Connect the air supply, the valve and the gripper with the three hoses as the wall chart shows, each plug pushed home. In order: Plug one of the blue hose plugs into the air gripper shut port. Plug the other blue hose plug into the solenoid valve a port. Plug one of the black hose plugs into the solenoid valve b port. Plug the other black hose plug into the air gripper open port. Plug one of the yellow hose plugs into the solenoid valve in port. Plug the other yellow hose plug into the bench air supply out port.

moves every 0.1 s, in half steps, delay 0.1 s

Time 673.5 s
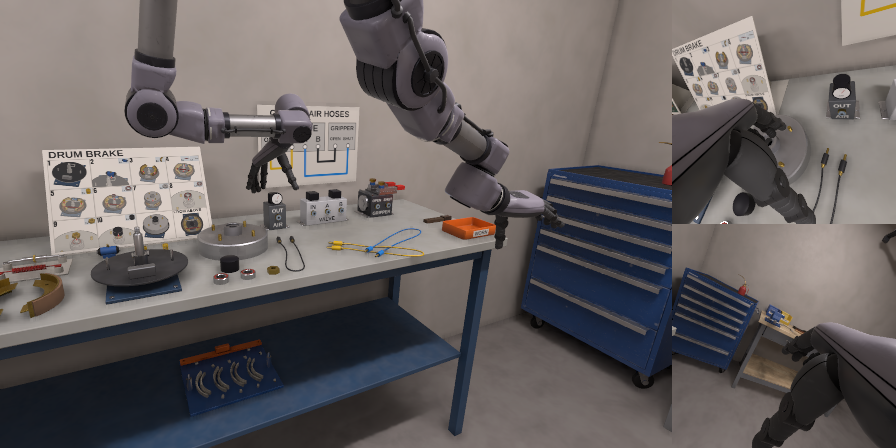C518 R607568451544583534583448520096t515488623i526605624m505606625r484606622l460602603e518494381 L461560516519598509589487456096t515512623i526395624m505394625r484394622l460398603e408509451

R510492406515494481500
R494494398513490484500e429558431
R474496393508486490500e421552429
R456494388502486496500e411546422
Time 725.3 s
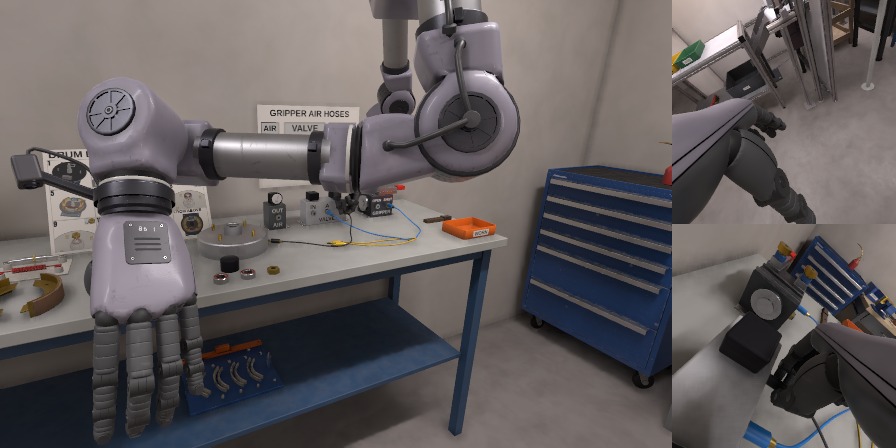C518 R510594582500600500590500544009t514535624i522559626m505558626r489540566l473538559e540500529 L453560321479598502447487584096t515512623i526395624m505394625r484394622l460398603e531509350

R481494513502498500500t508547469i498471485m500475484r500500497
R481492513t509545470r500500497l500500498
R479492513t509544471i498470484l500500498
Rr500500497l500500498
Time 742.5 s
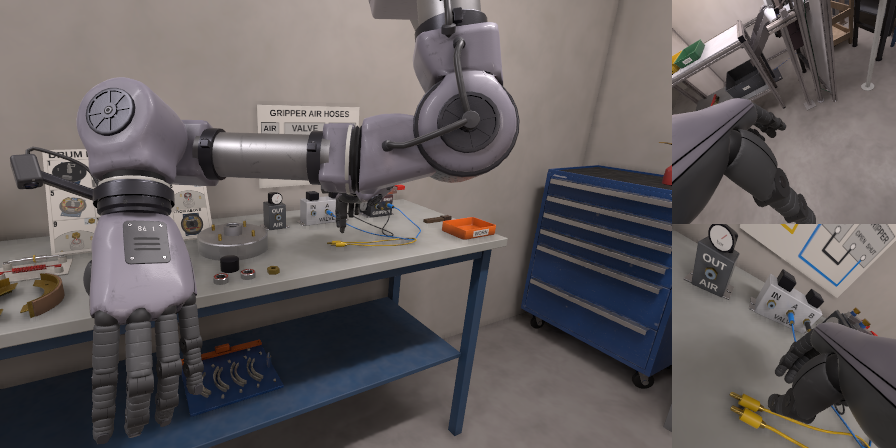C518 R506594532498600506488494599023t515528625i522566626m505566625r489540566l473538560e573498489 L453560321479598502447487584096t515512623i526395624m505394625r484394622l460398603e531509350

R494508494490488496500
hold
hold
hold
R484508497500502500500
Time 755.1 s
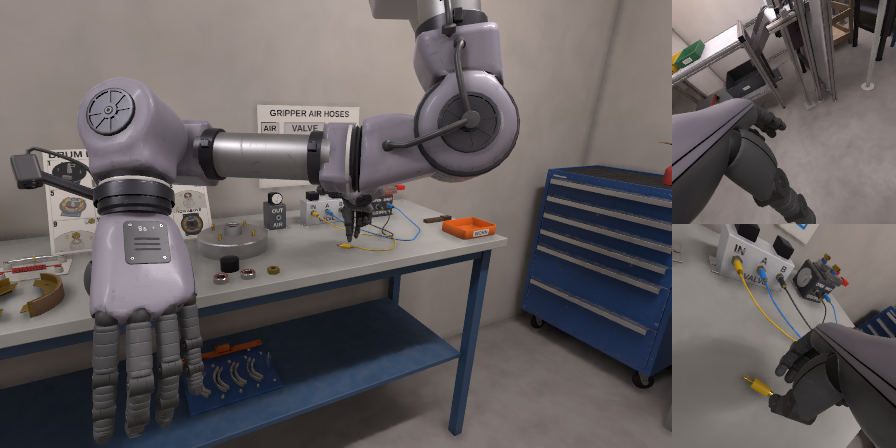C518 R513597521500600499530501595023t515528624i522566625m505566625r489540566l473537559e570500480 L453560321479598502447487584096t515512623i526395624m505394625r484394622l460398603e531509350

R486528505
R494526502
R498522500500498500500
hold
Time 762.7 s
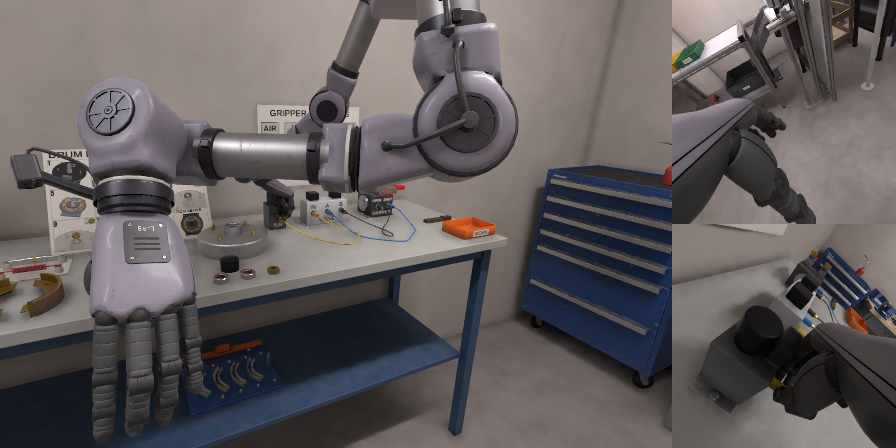C518 R457594556501600500585499552006t513536623i521558625m505557626r488543556l472540551e496506507 L452560322479598502447487584096t515512623i526395624m505394625r484394622l460398603e531509350

R500502498t506536481i498480491m500480489
R500500498t502514496i499493498m500493497
R500500500t500499500i500501500m500501500
hold
R500498498t500500499
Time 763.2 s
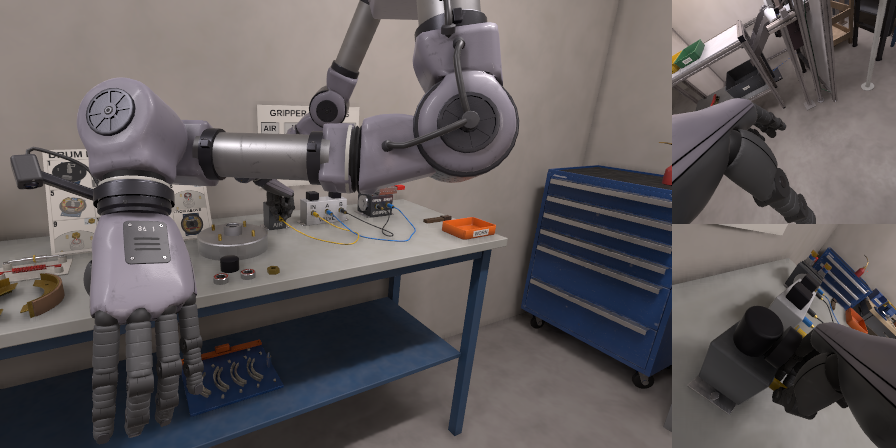C518 R457594556501600499585499552009t513535624i521559626m505558626r488543556l472540551e496506507 L453560321479598502447487584096t515512623i526395624m505394625r484394622l460398603e531509350

R500494498t500500499i500500499m500500499
R502476492502500502500t500498499i500502499m500502499
R509458484504498504500t501494500i501507500m500508499r500499503l500499502
R519444471514494513500t501491501i501510500m500510500r500498506l500499504
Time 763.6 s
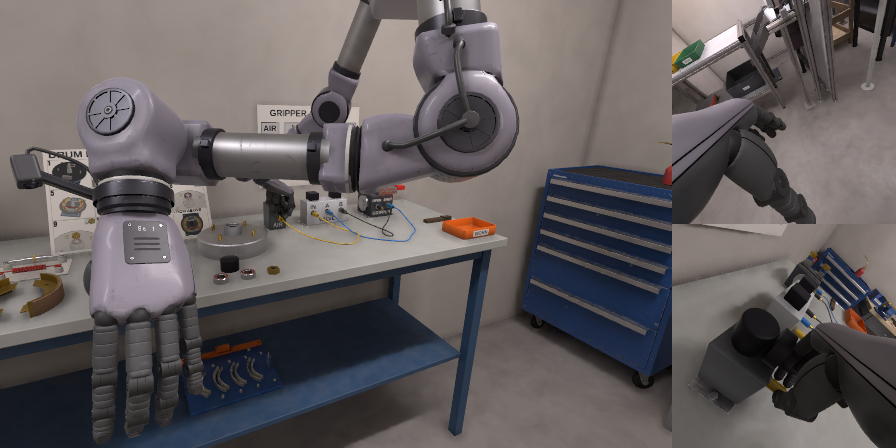C518 R456591556500600500585500552011t513534623i522560625m505559625r488543556l472540551e499507507 L452560321479598502447487584096t515512623i526395624m505394625r484394622l460398603e531509350

R526434459523490521500t502490501i501511500m500511500r500497507l500499504
R534432441531484527500t501490501i501511500m500510500r500499506l500499505
R541434430533478531500t501489501i501511501m500510500r500500504l500499504
R547444422527476525500m500508500l500499503
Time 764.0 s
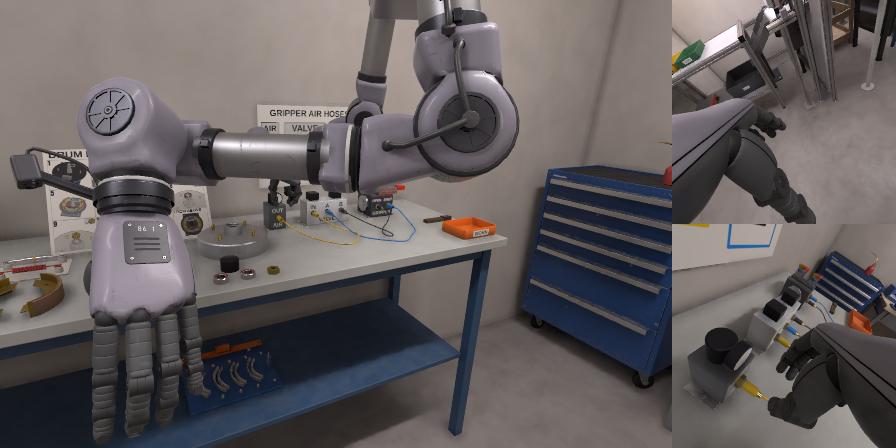C518 R461578548487598514581503559035t515523624i523573625m505572625r489540563l473539556e522512500 L452560322479598502447487584096t515512623i526395624m505394625r484394622l460398603e531509350

R545456426519478517500t500495500i500503500r500500502
R532470443514484511500
R524482457510488508500l500500501
R513492475
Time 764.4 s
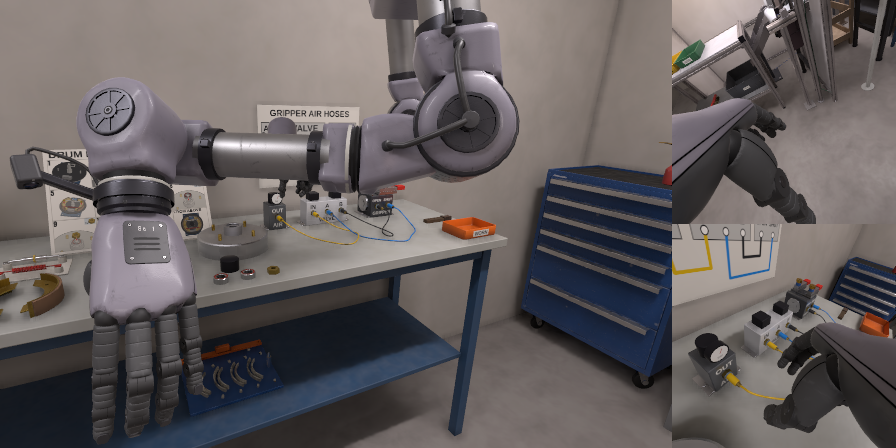C518 R469568533470592526571503571050t515515624i523579625m505580625r489540566l473538559e543511483 L453560321479598502447487584096t515512623i526395624m505394625r484394622l460398603e531509350

R504498490502498504500
R500500500
hold
hold
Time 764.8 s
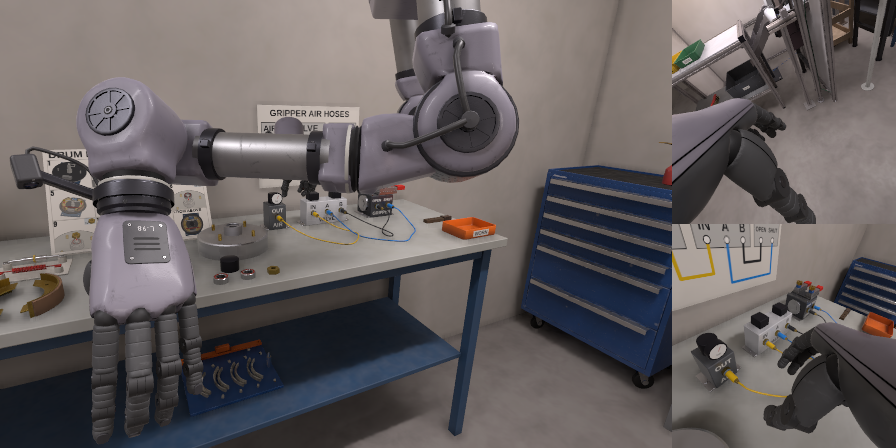C518 R471567530467590527568503573050t515515624i523579625m505580625r489540566l473538560e546510479 L452560321479598502447487584096t515512623i526395624m505394625r484394622l460398603e531509350

hold
hold
hold
hold
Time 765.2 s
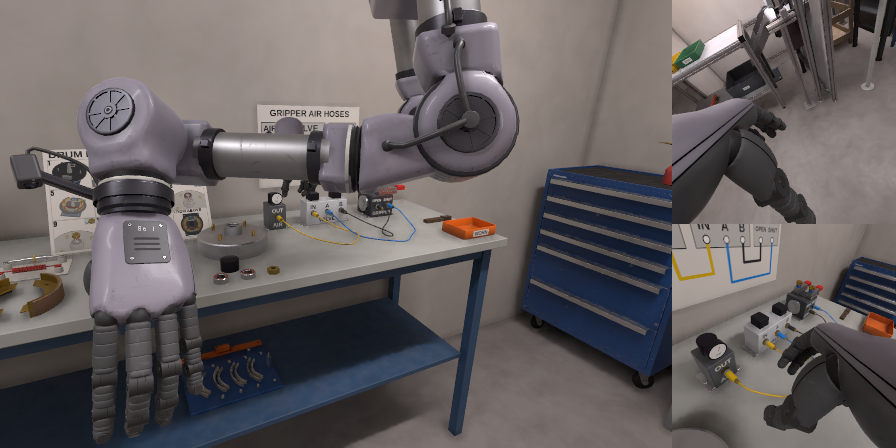C518 R471567530467590527568503573050t515515624i523579625m505580625r489540566l473538560e546510479 L453560321479598502447487584096t515512623i526395624m505394625r484394622l460398603e531509350

hold
hold
hold
hold
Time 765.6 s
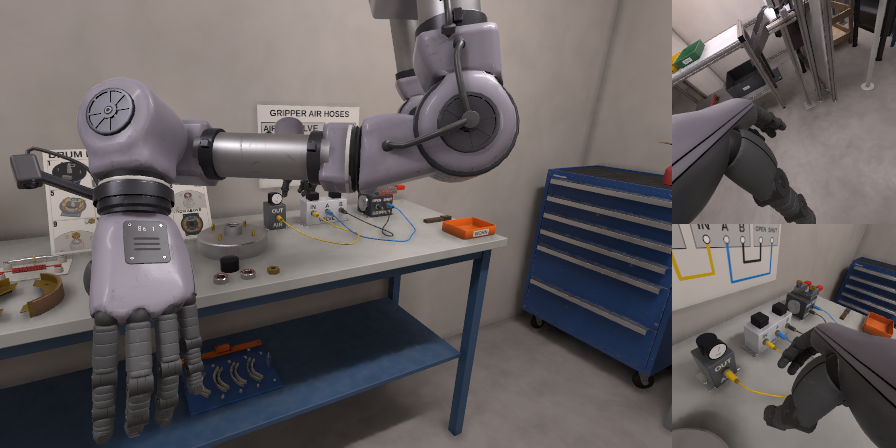C518 R471567530467590527568503573050t515515624i523579625m505580625r489540566l473538560e546510479 L453560321479598502447487584096t515512623i526395624m505394625r484394622l460398603e531509350

done
